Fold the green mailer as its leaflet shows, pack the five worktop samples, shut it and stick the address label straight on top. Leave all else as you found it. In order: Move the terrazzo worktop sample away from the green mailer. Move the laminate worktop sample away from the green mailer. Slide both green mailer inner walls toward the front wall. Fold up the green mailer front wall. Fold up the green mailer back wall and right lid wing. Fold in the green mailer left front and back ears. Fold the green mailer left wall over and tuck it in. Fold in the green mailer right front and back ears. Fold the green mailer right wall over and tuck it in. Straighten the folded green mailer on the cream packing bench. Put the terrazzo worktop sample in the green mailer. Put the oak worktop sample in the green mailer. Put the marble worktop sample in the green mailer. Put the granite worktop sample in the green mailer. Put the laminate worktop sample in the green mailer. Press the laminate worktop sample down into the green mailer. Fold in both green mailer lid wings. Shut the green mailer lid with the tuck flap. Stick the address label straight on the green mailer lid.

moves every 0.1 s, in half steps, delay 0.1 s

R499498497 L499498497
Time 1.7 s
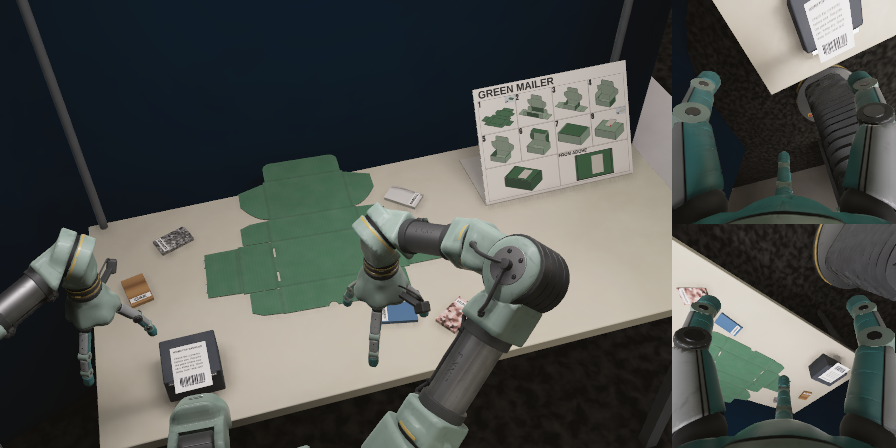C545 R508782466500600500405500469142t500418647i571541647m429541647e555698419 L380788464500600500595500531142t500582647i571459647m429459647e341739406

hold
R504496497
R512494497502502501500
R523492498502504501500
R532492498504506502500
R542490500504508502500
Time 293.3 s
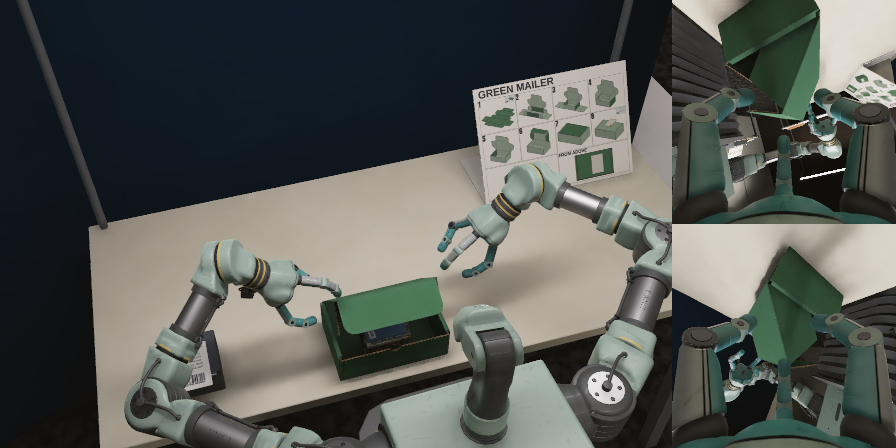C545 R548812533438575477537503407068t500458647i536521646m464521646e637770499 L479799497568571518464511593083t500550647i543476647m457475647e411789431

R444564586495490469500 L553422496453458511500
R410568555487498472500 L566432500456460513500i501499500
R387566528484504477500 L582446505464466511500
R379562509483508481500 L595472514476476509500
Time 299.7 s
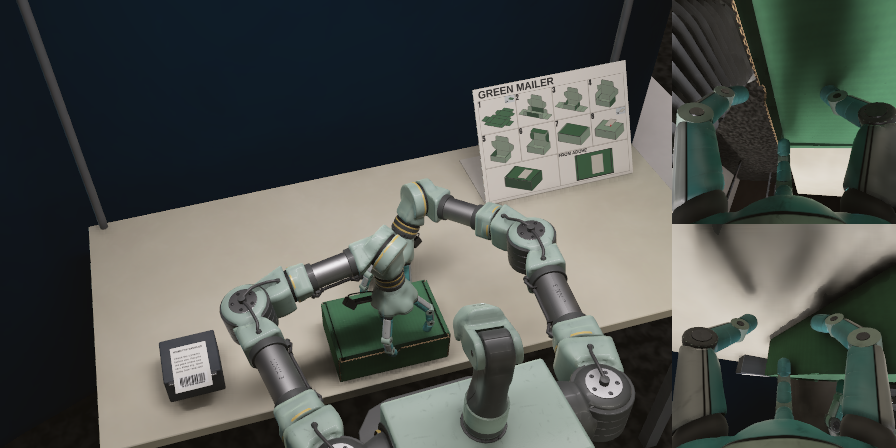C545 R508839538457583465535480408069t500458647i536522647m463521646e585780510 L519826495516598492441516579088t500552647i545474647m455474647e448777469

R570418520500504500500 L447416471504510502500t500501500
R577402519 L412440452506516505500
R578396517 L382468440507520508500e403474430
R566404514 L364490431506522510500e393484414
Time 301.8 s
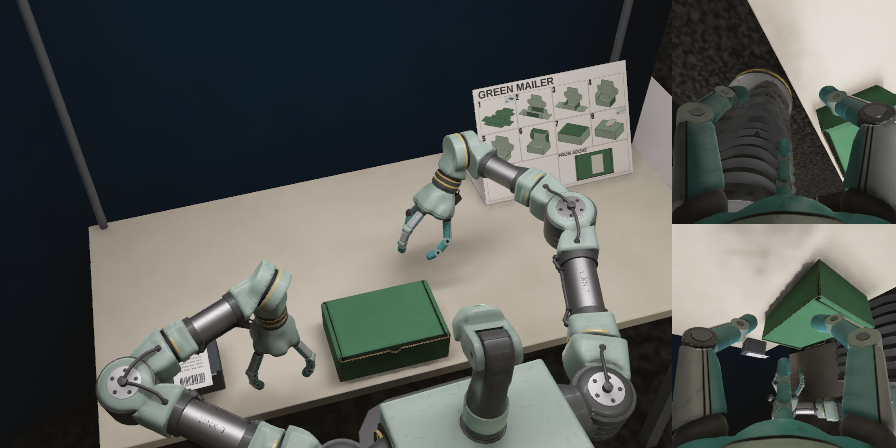C545 R528813544456583466533480408068t500458647i536522647m463521646e598764509 L458813466500600500472500596088t500552647i545474647m455474647e404764420

B492538495
B490546495
B490545495
B492537496
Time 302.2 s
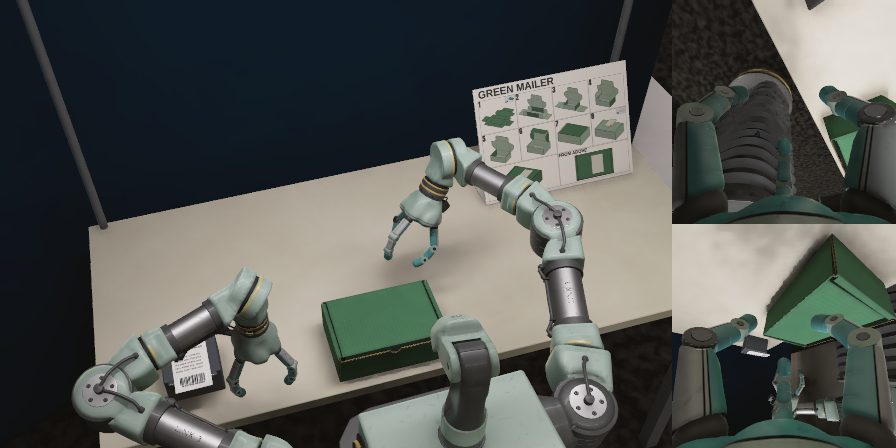C545 R515813536456583467532480407068t500458647i536522647m463521646e584764499 L444813458500600500473500596088t500552647i545474647m455474647e389764412

L512496503499500502500 B495523497
hold
hold
hold
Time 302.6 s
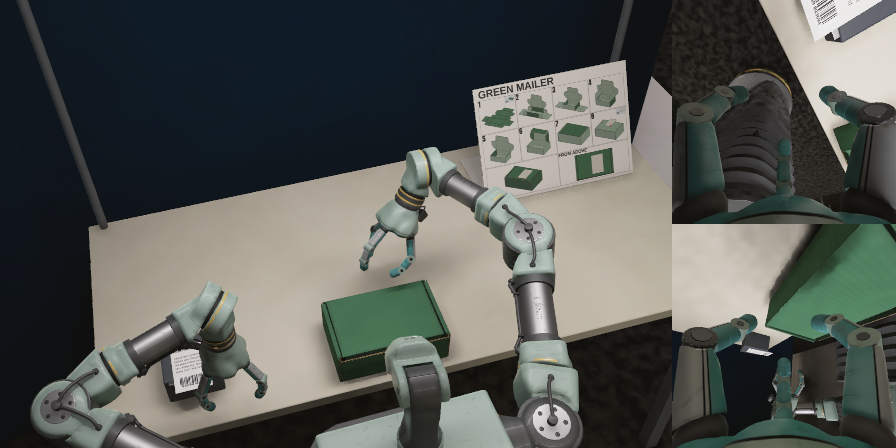C545 R509813532456584467531480407068t500458647i536522647m463521646e580765496 L437813455500600500473500596088t500552647i545474647m455474647e385764412

hold
hold
hold
hold
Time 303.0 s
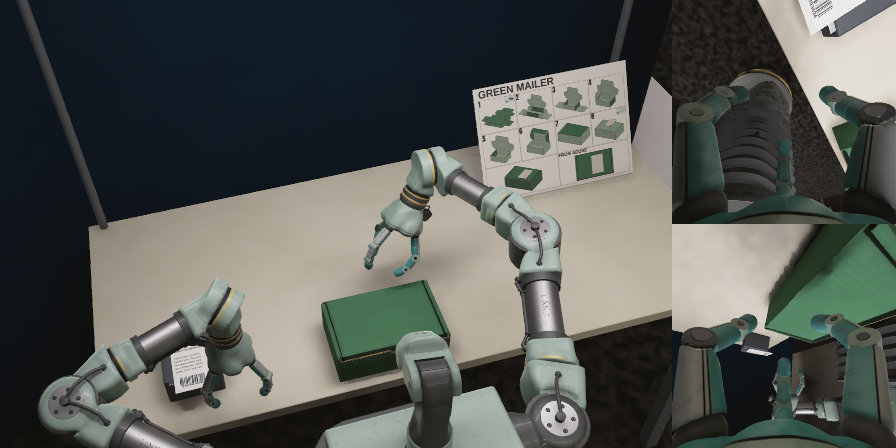C545 R509813532456583467531480407068t500458647i536522647m463521646e580764496 L438813455500600500473500596088t500552647i545474647m455474647e384764411

hold
hold
L503496499
hold
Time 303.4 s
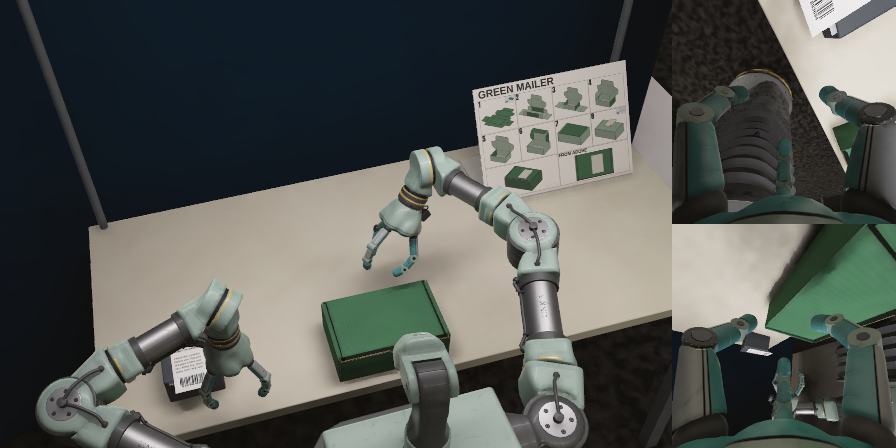C545 R509813532456583467531480407068t500458647i536522647m463521646e580764496 L438813455500600500473500596088t500552647i545474647m455474647e384764411

hold
R485474484503498504500t500506500i496497500m504498500 L501474498
R468452469505498509500 L501448498
R438442444509496518500t500506500i496497500m504498500 L501414498
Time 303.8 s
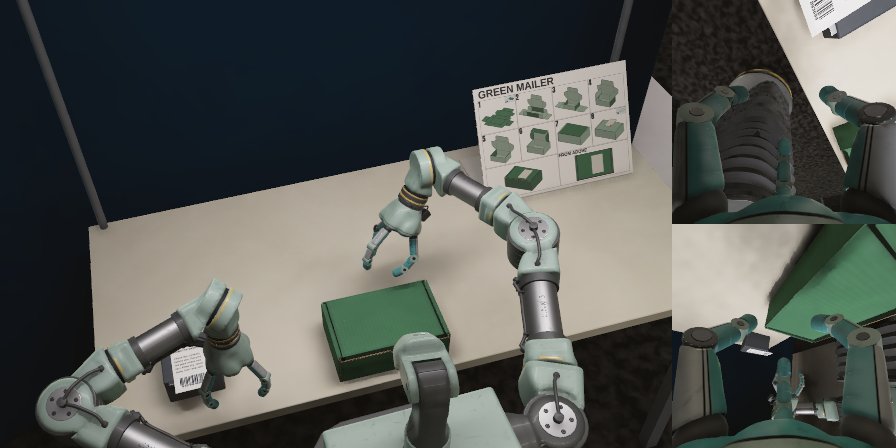C545 R508811531455583467532481407065t500460647i535521647m465520646e580763496 L438812455500600500473500596088t500552647i545474647m455474647e384762411

R414452424513494524500t500504500i496497500m504498500 L502392496
R393468409515492529500t500503499i496498499 L502378496
R386482404517492530500t500509497i489494496m510494497 L502372496
R383490402518492533500t500501500i499499500m502499500 L501374498
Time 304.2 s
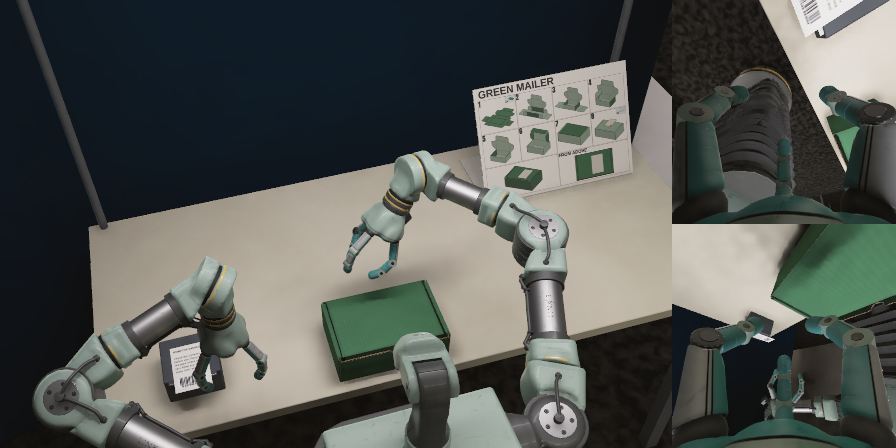C545 R492804519445579472537493407054t500466647i530517646m469518646e582764496 L437794455500600501473499596088t500552647i545474647m455474647e387751410

R382496400518492533500 L504382497
R382498400519492534500 L504402497
R382498400520492532500 L504424497
R382498400520492532500t500499500 L502454496
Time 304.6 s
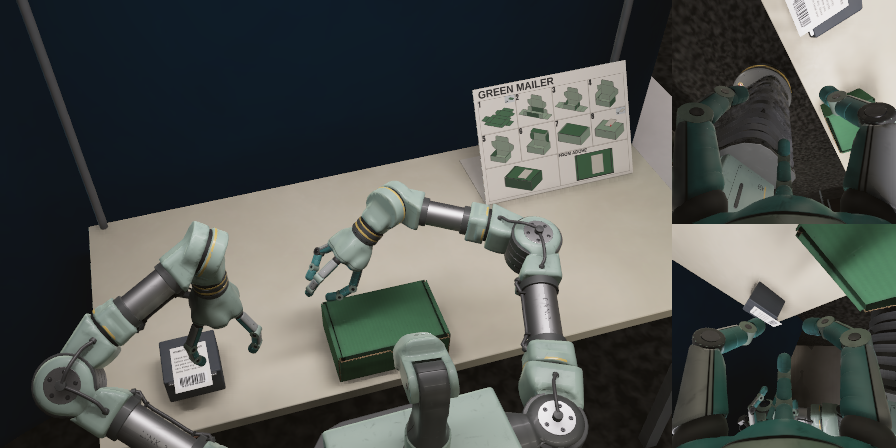C545 R469803501431569478542513410051t500466647i529517647m471517646e577769497 L438773455500600500473500596089t500552647i545474647m455474647e391740409

R381502401520494532500 L501476498
R383508402520494532500
R386520404521496530500
R398546412518496526500
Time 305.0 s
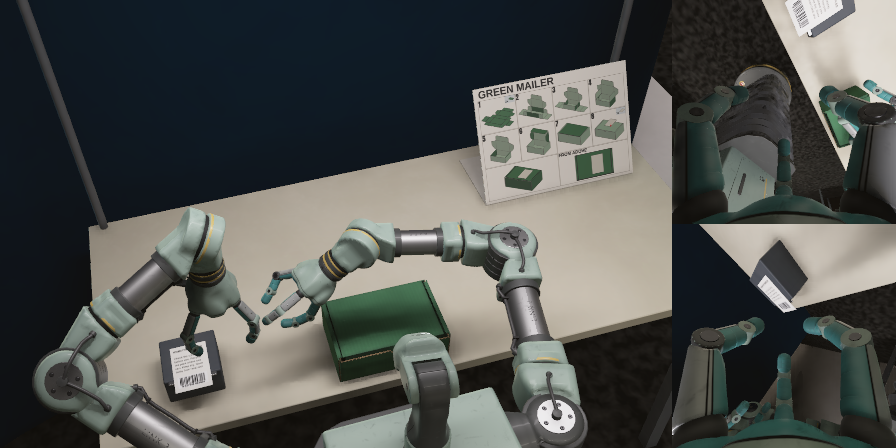C545 R450804487422560483541529414052t500466647i530517647m471517646e564773497 L437771455500600500473500596089t500552647i545474647m455474647e392738409

R414568424516496523500 L504498497
R440580445512498517500
R462570464507498512500
R483546481
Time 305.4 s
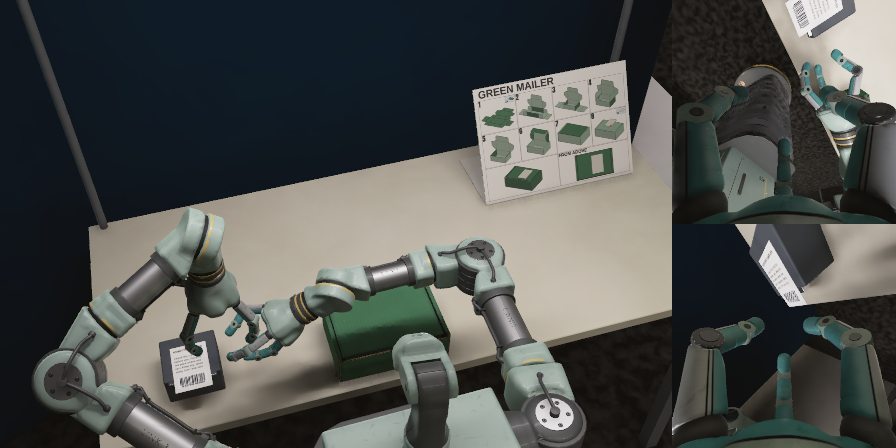C545 R435815475415552486539542418052t500466647i530517647m471517646e554784495 L437771455500600500473500596089t500552647i545474647m455474647e392738409

hold
R500504496
hold
hold
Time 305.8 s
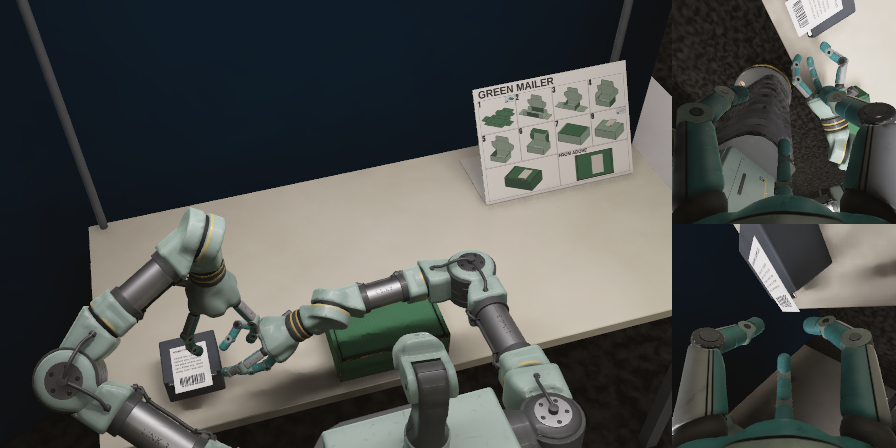C545 R433820473415550486538543418052t500466647i530517647m471517646e553787495 L437771455500600500473500596089t500552647i545474647m455474647e392738409

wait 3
R504496500 L504496500
hold
hold
R503498499
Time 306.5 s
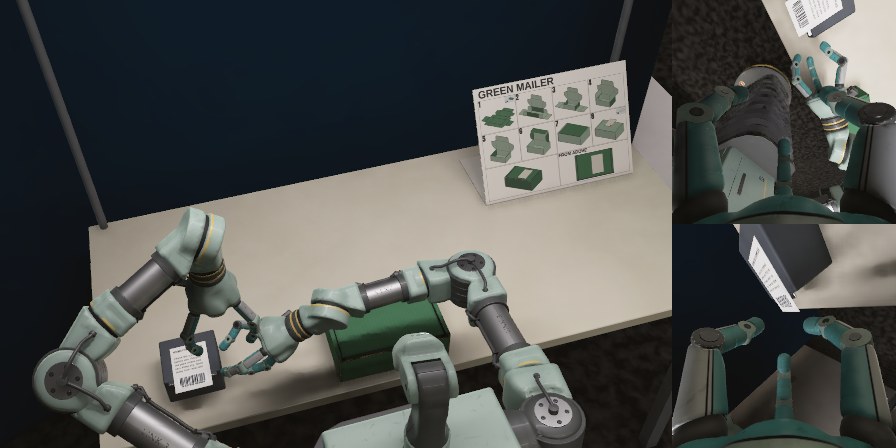C545 R433820473415550486538543418052t500466647i530517647m471517646e553787495 L438771455500600500473500596089t500552647i545474647m455474647e392738409

hold
L504498497
hold
R493504497502502501500
R477518493502506501500e473514492
R460532490500508500500
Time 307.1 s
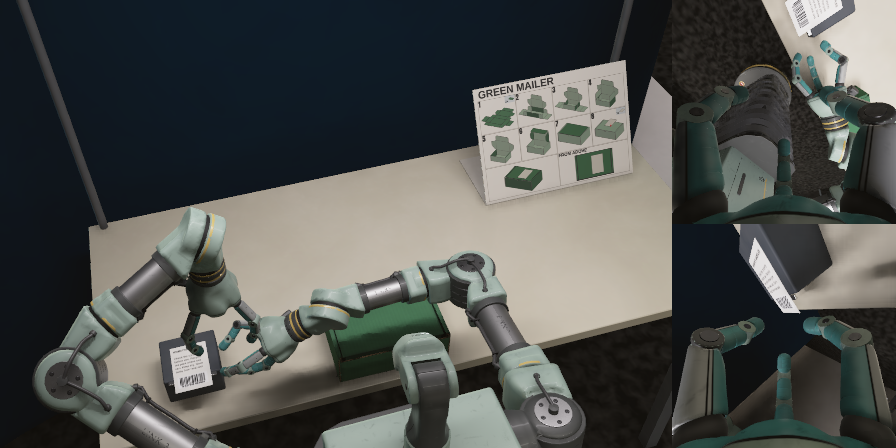C545 R431822473414550488537544418052t500466647i530517647m471517646e551788494 L438771455500600500473500596089t500552647i545474647m455474647e392738409

R451540488500508500500
R450542489500508500500
R453534491
R460528492
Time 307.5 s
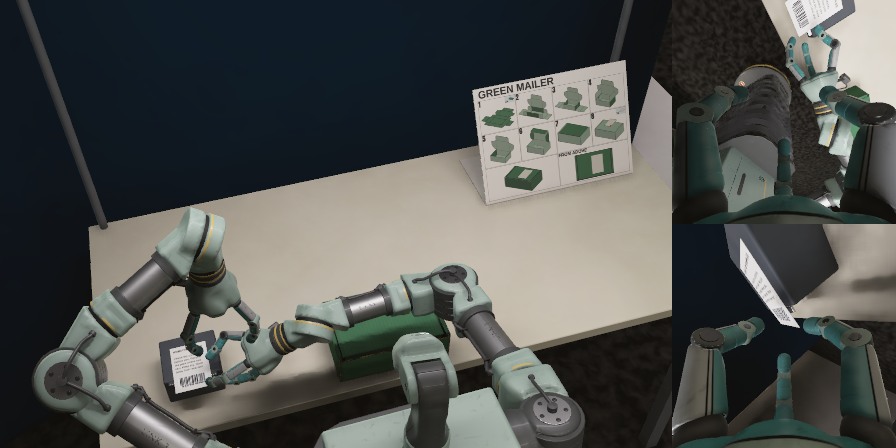C545 R423828472414550491534543416052t500466647i530517647m471517646e543794491 L437771455500600500473500596089t500552647i545474647m455474647e392738409

R463522494
R474518494
R486508498
hold
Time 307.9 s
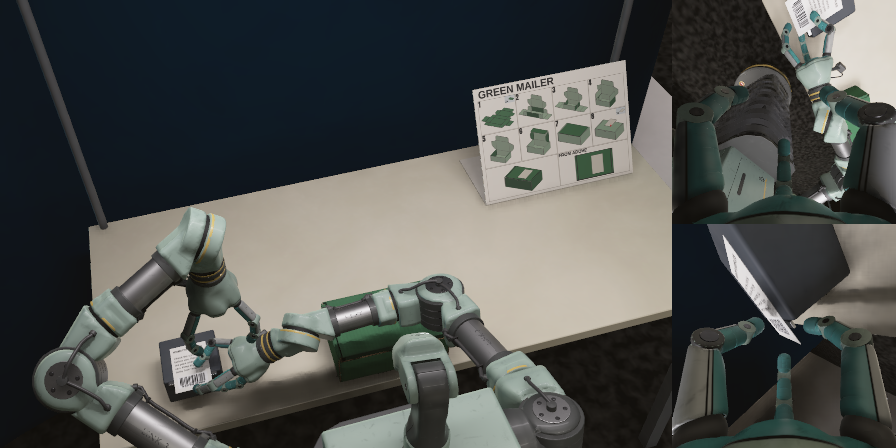C545 R417832471414550491534543416052t500466647i530517647m471517646e538797488 L438771455500600500473500596089t500552647i545474647m455474647e392738409

R501498498
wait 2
Rt500505500i496498500m503498500
Ri495498500m504497500
R504498497t500505500i495498500
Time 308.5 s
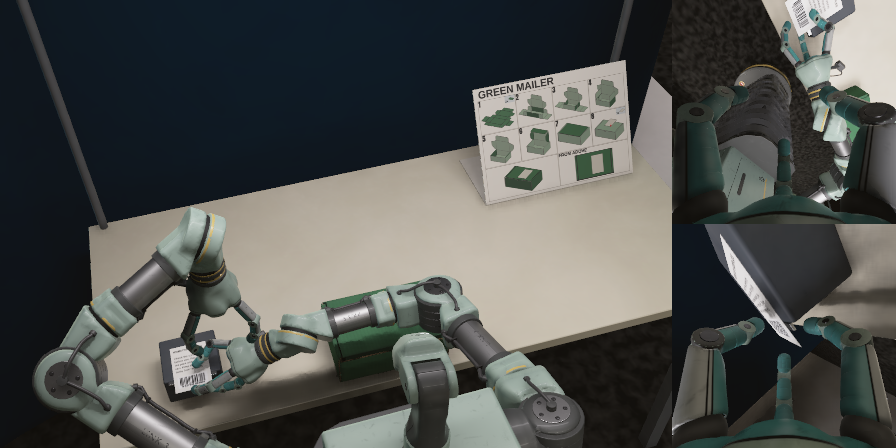C545 R417832472414550491533543416049t500468647i528516647m472517646e537797488 L438771455500600500473500596089t500552647i545474647m455474647e392738409

Rt500505500i495498500m504498500
Rt500505500i496497500m504498500
Rt500505500i496497500m504498500
Rt500505500i496497500m504498500
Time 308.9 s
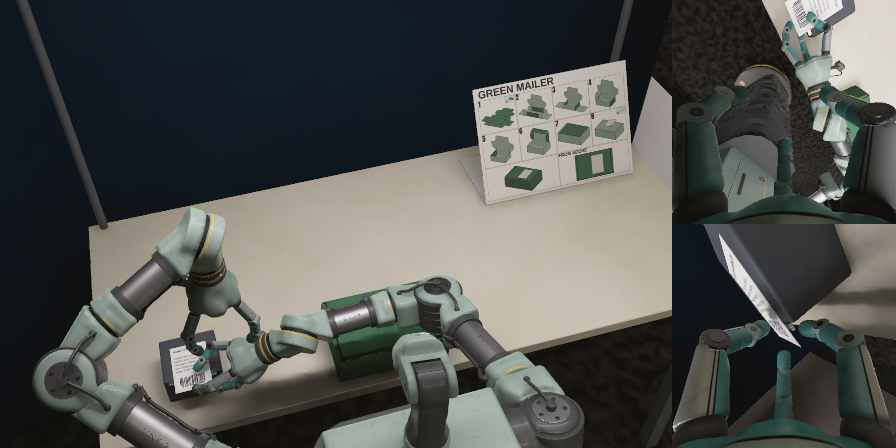C545 R417832471414550491533543416037t500474647i523513647m477514646e537797488 L438771455500600500473500596089t500552647i545474647m455474647e392738409

Rt500505500i495497500m504498500
Rt500505500i495498500m504498500
Rt500505500i495497500m504498500
Rt500505500i495497500m504497500
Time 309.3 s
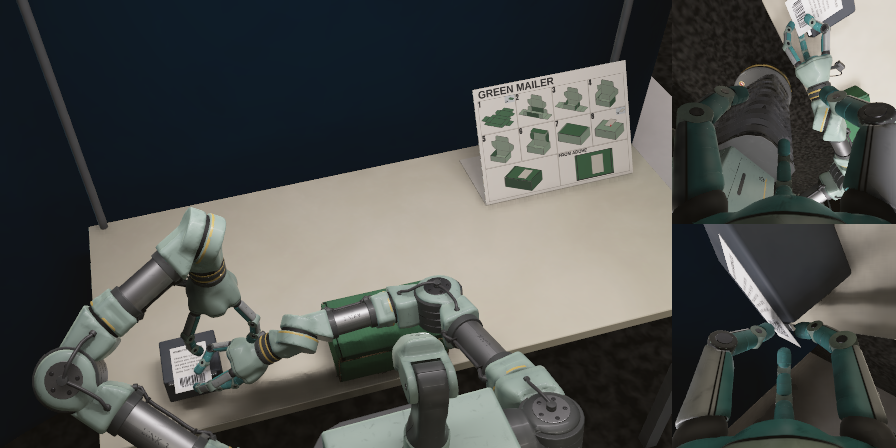C545 R417832471414550491533543416025t500480647i518510647m481511646e537797488 L438771455500600500473500596089t500552647i545474647m455474647e392738409

Rt500505500i495497500m504497500
Rt500505500i495497500m504497500
Rt500505500i495497500m504498500
Rt500505500i495497500m504498500
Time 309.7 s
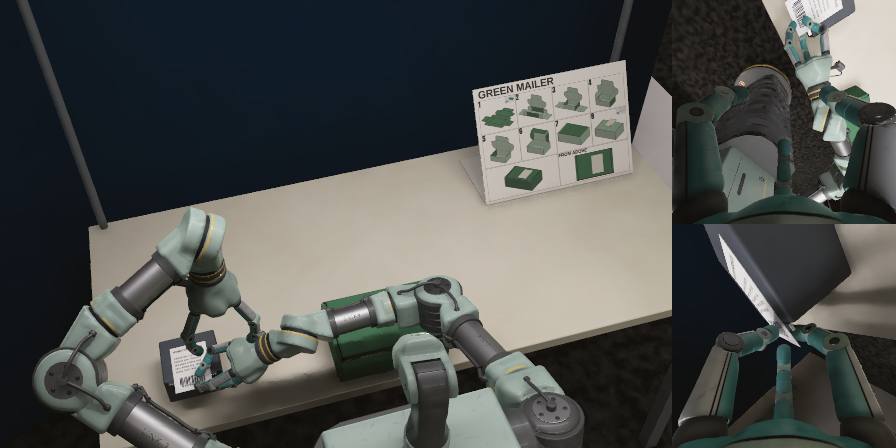C545 R417832471414550491533543416014t500486647i512507647m485508647e537797488 L438771455500600500473500596089t500552647i545474647m455474647e392738409

Rt500505500i495497500m504498500
Rt500505500i495497500m504497500
Rt500506500i494497499m504497500
Ri498499499m504497500
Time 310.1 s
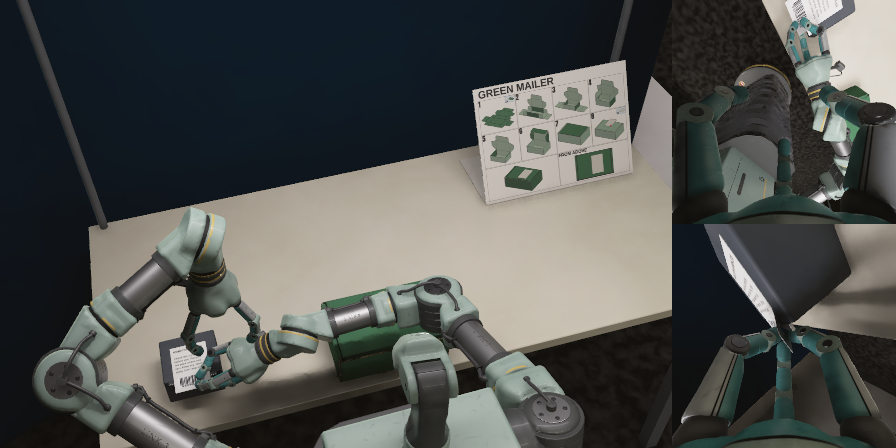C545 R417832472414550492533543416005t500491648i509505648m490506647e538797488 L438771455500600500473500596089t500552647i545474647m455474647e392738409

Rm505498500
R502500496i499499498m505498500
Rt500509495i489493494m507496495
R504502497t500518489i477486484m519489486
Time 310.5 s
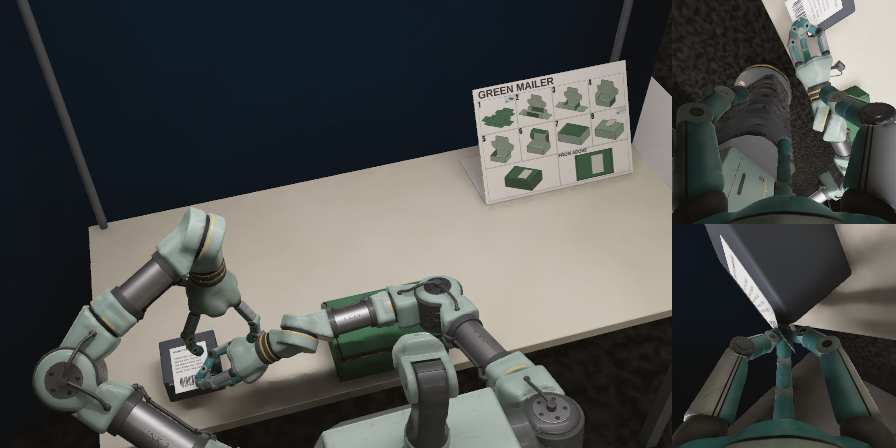C545 R417832471414550491533544416001t500493648i509505648m493504647e537797488 L438771455500600500473500596089t500552647i545474647m455474647e392738409

Rt500527481i466481472m529484474
R504502497t500529479i465480468m530483471
R504504497m530483472
hold
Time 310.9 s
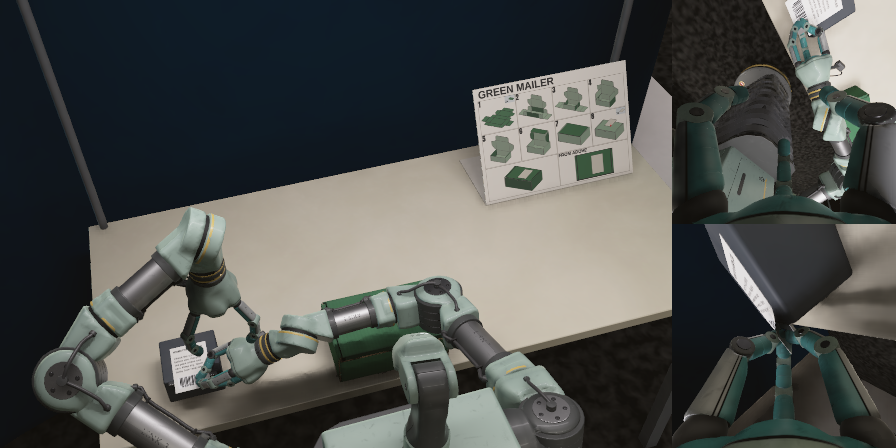C545 R417832471414550491533544417000t500494647i507504647m495503645e537798488 L438771455500600500473500596089t500552647i545474647m455474647e392738409

Rm529484473
R504506497
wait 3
R504490497 Lt500492500i493504500m507504500
R504472497e497472505 Lt500488500i490506500m510506500
R505450498e498460508 Lt500488500i490506500m510506500
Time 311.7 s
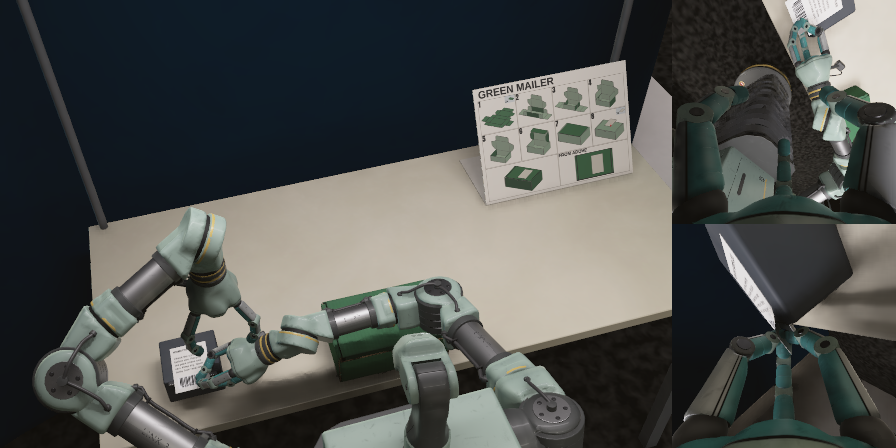C545 R417832472414550492533544416000t500495647i507504647m495503645e537797488 L438771455500600500473500596082t500549647i543475647m457475647e392738409

R508432497e504450511 Lt500488500i490506500m510506500
R512418497t500525482i469482473m526485477e506442512 Lt500488500i489506500m511506500
R516408499t500520487i475485481m521488484e506434512 Lt500489500i489506500m511506500
R516404499e508428511 Lt500492498i490506497m510506497
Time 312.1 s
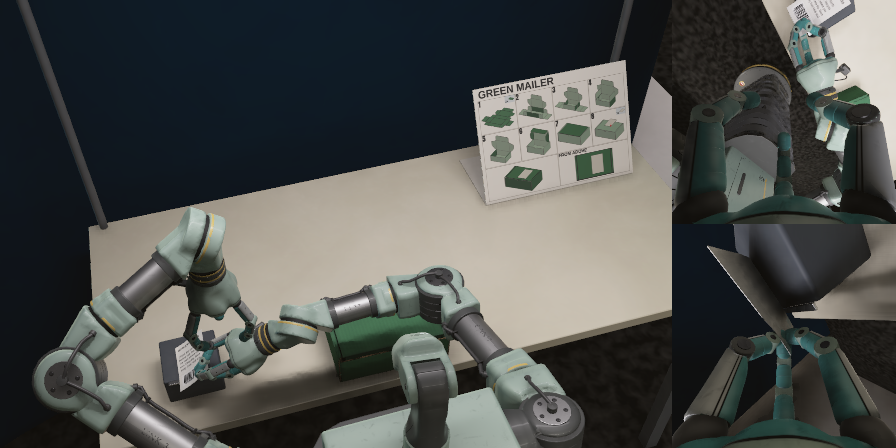C545 R418821472414550492533544416000t500495647i506504647m495503645e538787490 L438771455500600500473500596052t500533647i530483647m470483647e392738409

R521402499 Lt500497500i497502500m503502500
R533404505i475484480m521488483 Lt500493498i491505497m508505497
R553410510 Lt500486495i484510493m516509493
R587436521 Lt500501501i501499501m499500501
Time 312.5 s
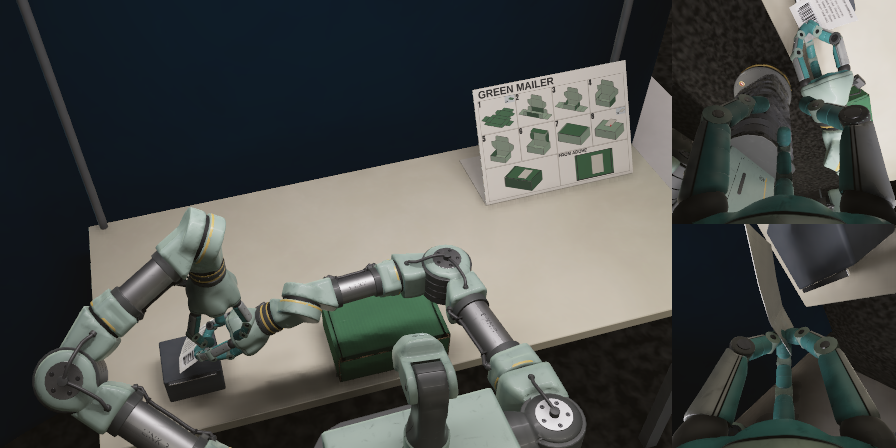C545 R422805472414550492533543416000t500495647i506504647m495503645e543775492 L437771455500600500473500596034t500525646i521488645m478488645e392738409

R618466532500498500500 Lt500506502
R640490540e637498528 Li510494504m490494504
R648500542500496500500t500523485i472483476m524486480e648502519 L505500503500498500500
R649504540t500525483i469481473m527485477e650504509 L517512519500488500500
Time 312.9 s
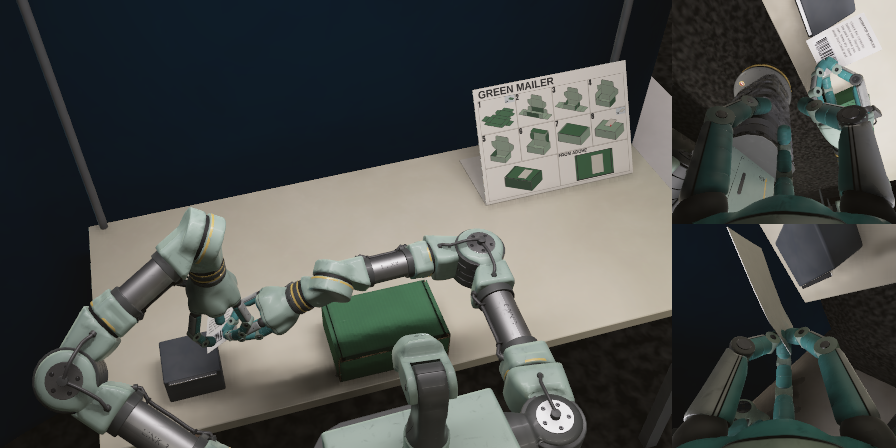C545 R441799478414550491534544417000t500495647i506504647m495503645e565773497 L438771455500600500473500596038t500528647i523486646m477487646e392738409

R648504539t500527480i467480469m529483473e651508499 L534530540500476500500
R647504541 L552550567500462500500
R648504542498496499500 L567564587500452500500
R648504542 L575572600500446500500
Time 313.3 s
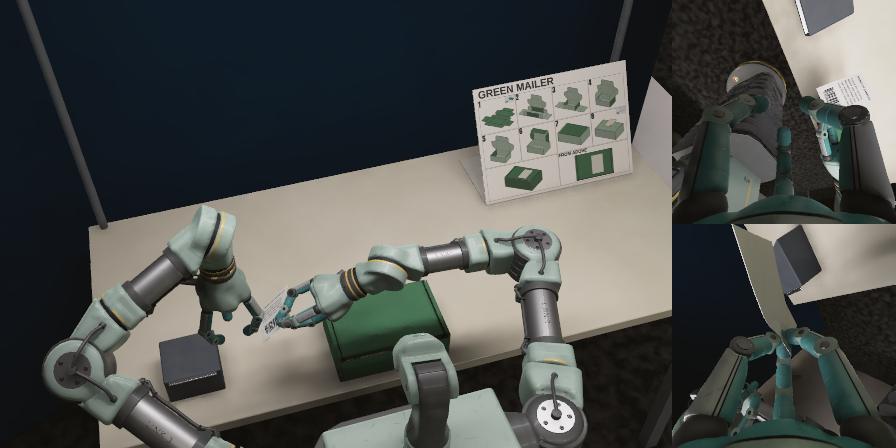C545 R467800485414550491534544417000t500495647i506504647m495503645e591775495 L443777463500600500459500591040t500528647i524486646m476486646e396742421

R648502542 L577576603500444500500
R647502541 L580576602500442500500
R647502541500496500500 L578576601503442499500
R643502539 L577576603503442499500
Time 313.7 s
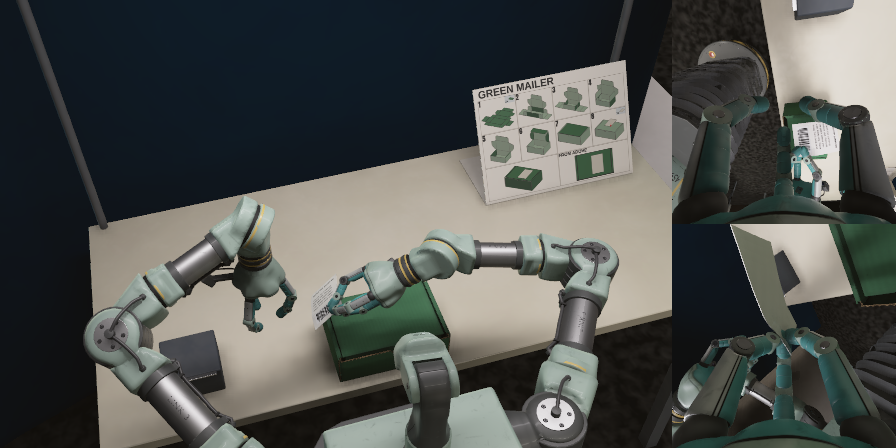C545 R492801493414550489536543417000t500495647i506504647m495503645e615779487 L457790481500600499431501573040t500528647i524486646m476486646e407750439

R635502537 L575576602503442499500
R613500532 L575576600502444501500
R586500523 L572572596502446501500
R551500513 L559560581502454501500
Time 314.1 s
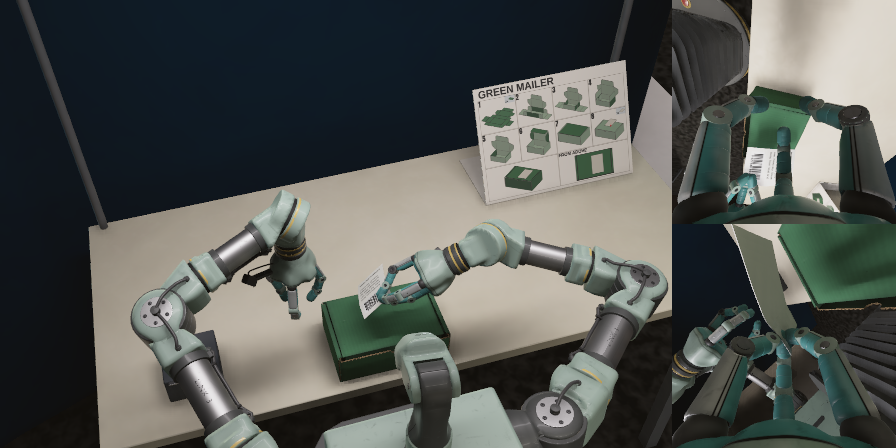C545 R516801500414550488537543417000t500495646i506504647m495503645e630782477 L472805501500600499409500542040t500528647i524486646m475486646e422760454

R522498504t500522485i472483477m524486480 L544546561503464499500
Rt500520487i475485480m521488483 L524526533503478499500
hold
L501500503
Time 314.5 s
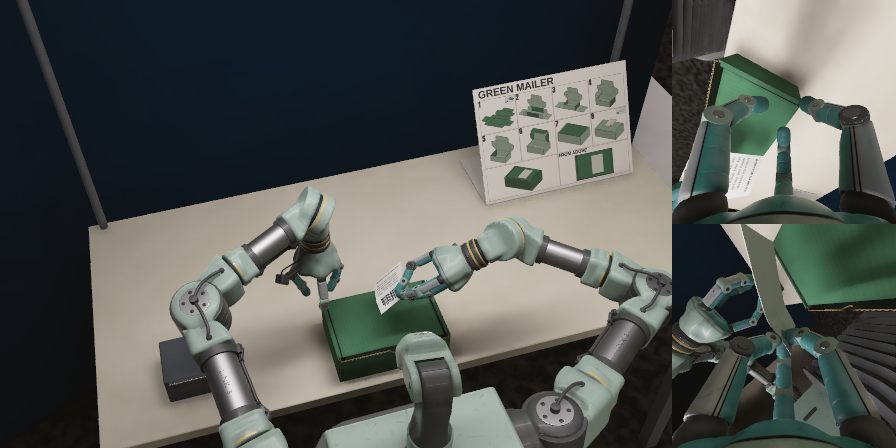C545 R519801501414550488537543418000t500495647i506505647m495503645e632782475 L477811509500600500404500526040t500528647i524486646m475486646e430764459

Ri475484480
hold
hold
R499498497
hold
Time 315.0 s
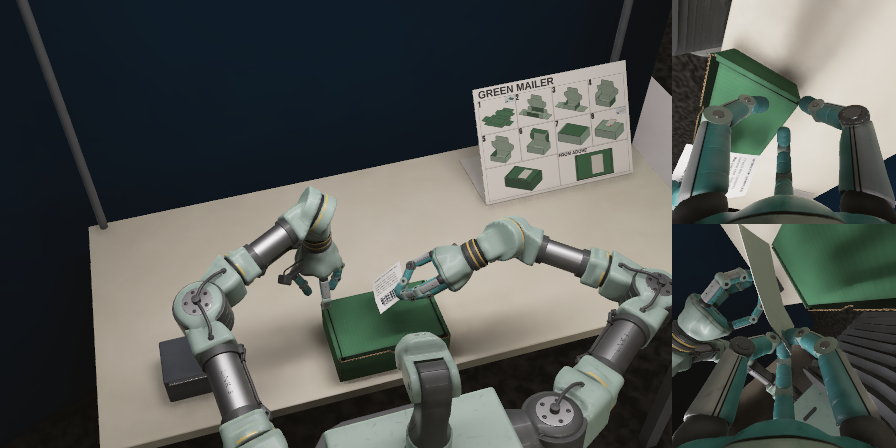C545 R519801501414550488537543418000t500495647i506505647m495503645e632782475 L478811510500600500403500526040t500528647i524486646m475486646e430764459

R495498496 L495496496
hold
L495496496
R497498496
hold
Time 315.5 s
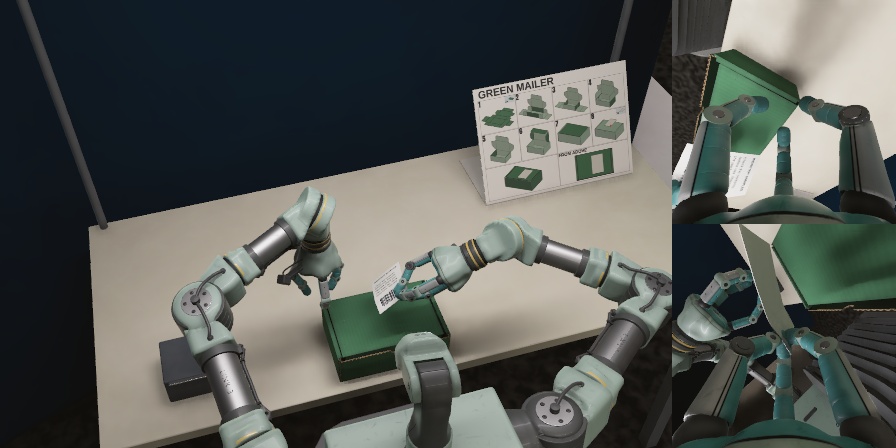C545 R519802500414550488537543418000t500495647i506505647m495503645e631782476 L477811509500600500403500526040t500528647i524486646m475486646e429764459

hold
R481516493e486504511
R468536489501498503500e480516515
R462556486500498504500
R468564489500500504500
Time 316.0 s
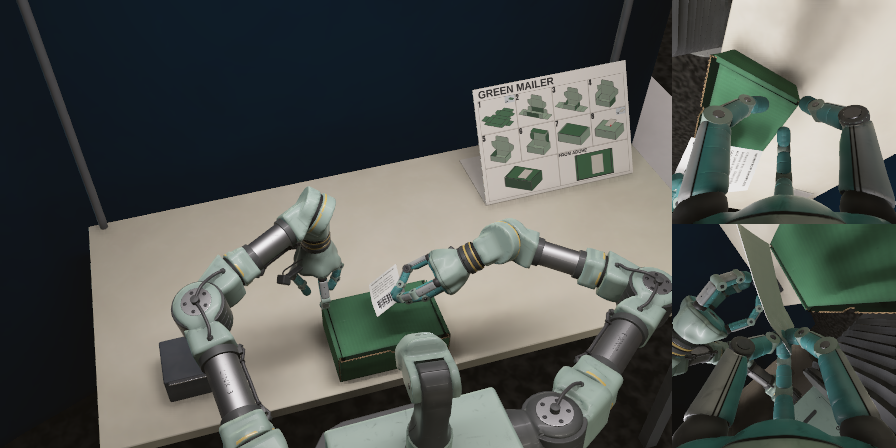C545 R515807499414549487537543418000t500495647i506505647m495503645e629784477 L477811509500600500403500526040t500528647i524486646m475486646e429764459

R486562493
R502554496
R519542498501500498500 L500498496
R529532500501500494500
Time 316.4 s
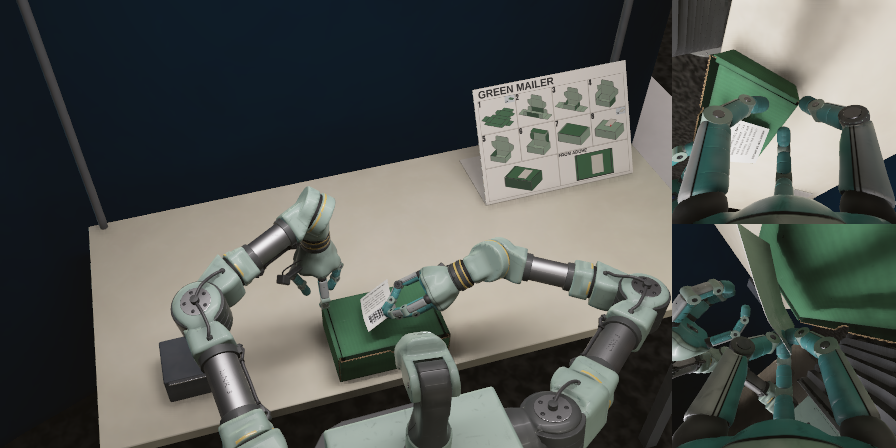C545 R514816499413548487536544418000t500495647i506505647m495503645e629789477 L477811509500600500403500526040t500528647i524486646m475486646e429764459

R532526502502500492500
R530526503502500490500
R523526502503500488500
R521526503502500487500
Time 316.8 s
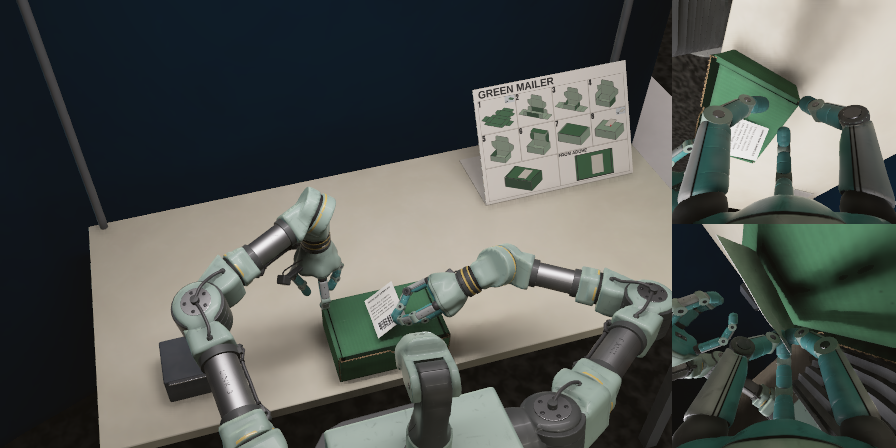C545 R519821500415552488538543418000t500495647i506505647m495503645e632790474 L477811509500600500403500526040t500528647i524486646m475486646e429764459

R517524501502500487500
R513522500502500487500
R507514499
hold
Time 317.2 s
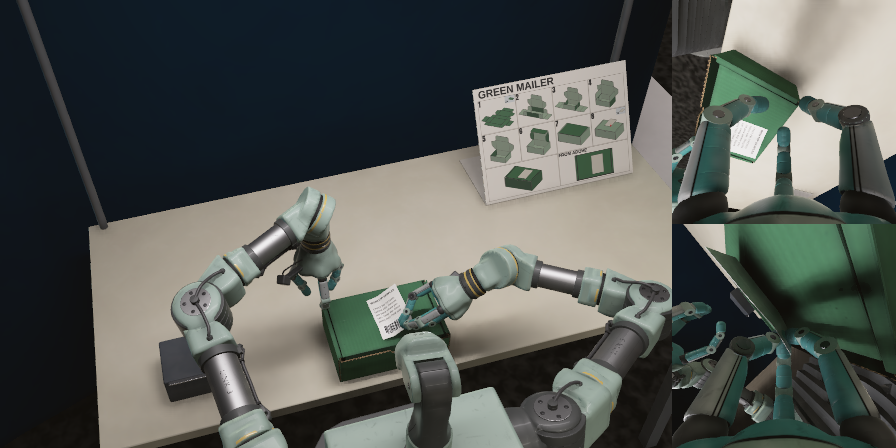C545 R522826500419558488541541419000t500495647i506505647m495503645e632789474 L477811509500600500403500526040t500528647i524486646m475486646e429764459

hold
R499498497
hold
hold
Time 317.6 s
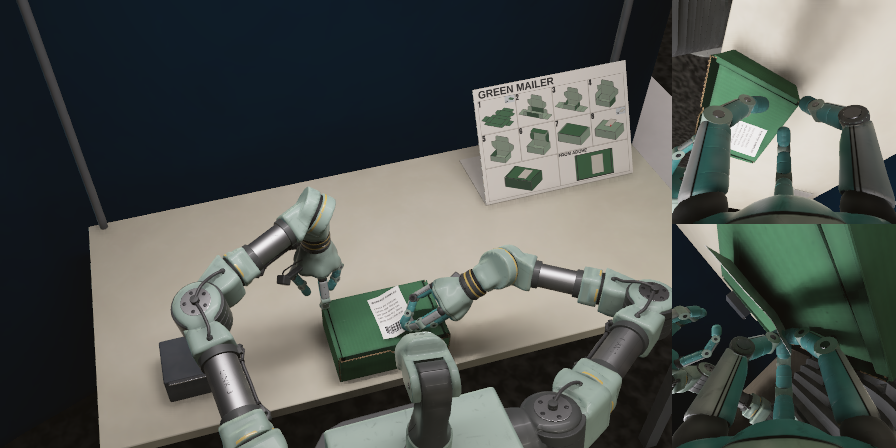C545 R523827500420559488542540419000t500495647i506505647m495503645e632789474 L477811509500600500403500526040t500528647i524486646m475486646e429764459

L522504504
L550512511
L580520518
L595524523
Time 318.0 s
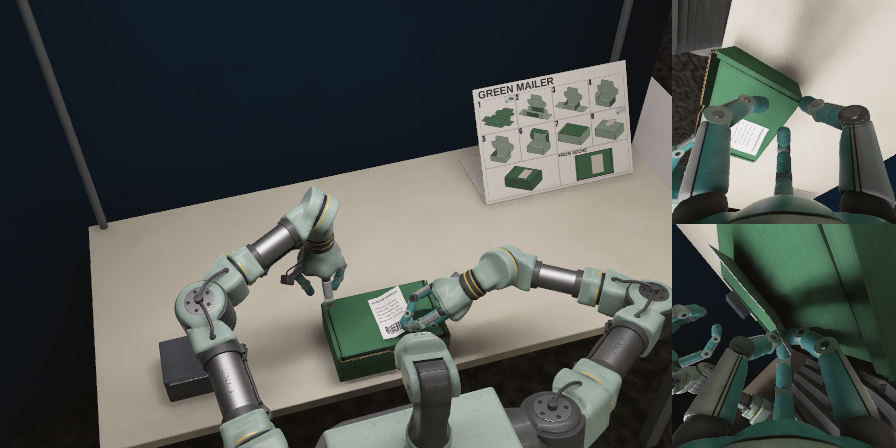C545 R523827500420559488542540419000t500495647i506505647m495503645e632789474 L484813511500600500403500526040t500528647i524486646m475486646e435765461

L603526526
L603528525
L602528524
L596530521
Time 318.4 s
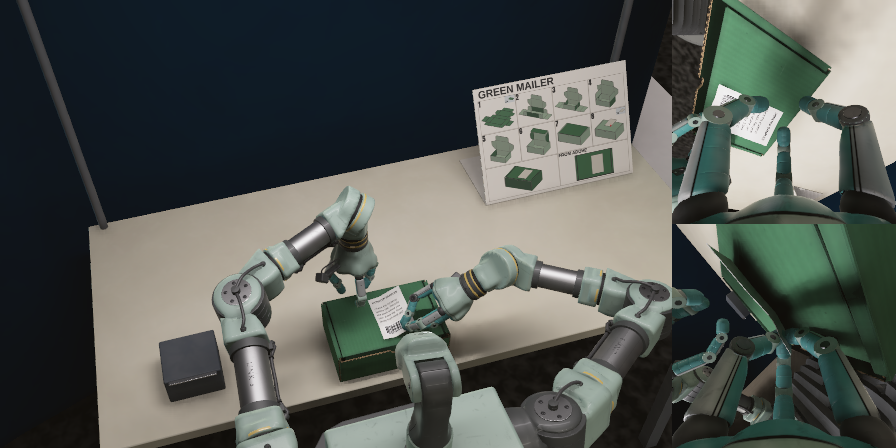C545 R523827500420559488542540419000t500495647i506505647m495503645e632789474 L500818515500600500403500526040t500528647i524486646m475486646e452768466

L574534517
L549540510e557538507
L522540504
L507538499
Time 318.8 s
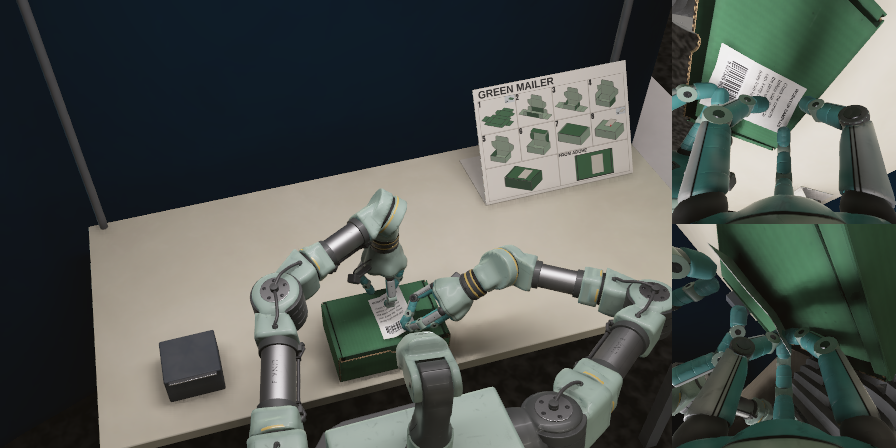C545 R523827500420559488542540419000t500495647i506505647m495503645e632789474 L512824519500600500403500526040t500528647i524486646m475486646e463773468

L500532496
L500528491
L500518491
L499514493
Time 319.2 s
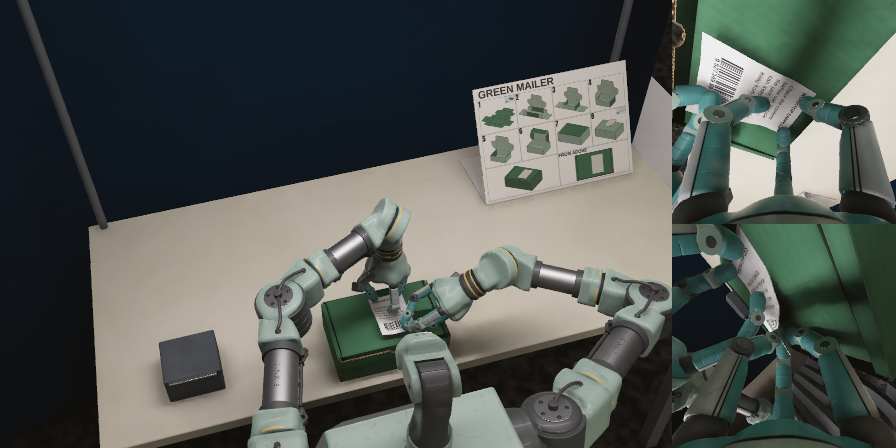C545 R523827500420559488542541419000t500495647i507504647m494503645e632789475 L513829518500600501403500526040t500528646i523487645m475485646e463776468

Rt500523485i471483476m524487480 Li502498502
Rt500525483i469482473m527485477 L498514495t500499500i501498501
Rt500528480i466480468m529484473 Lt500496499i497501500m505503499
Lt500493498i493504498m509505497
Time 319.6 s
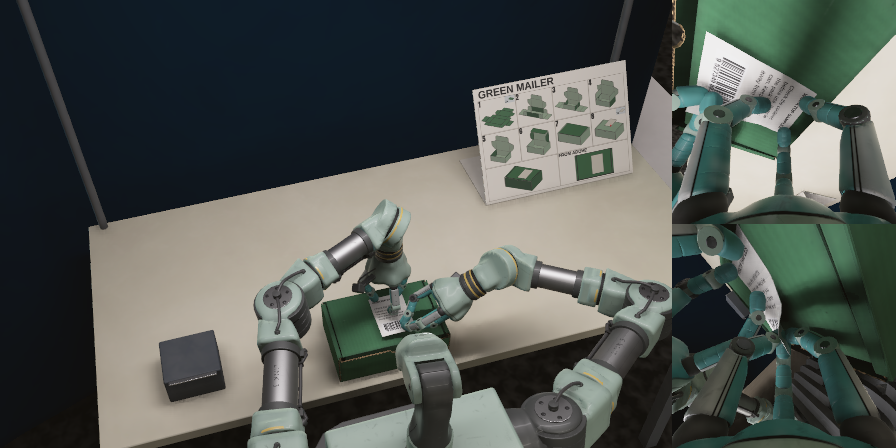C545 R523827500420559488542540419000t500495647i506504647m494503645e632789475 L513829518500600501404500526039t500528646i523488645m475486646e463776468

Ri467480469 Lt500492498i493504498
Rt500525483i469482473m527485477
R499496497t500513492i483490488m515492490 Lt500499501i501499501m500500501
R499492497t500499500i500499500m501500500 Lt500506502i508495503m492496503
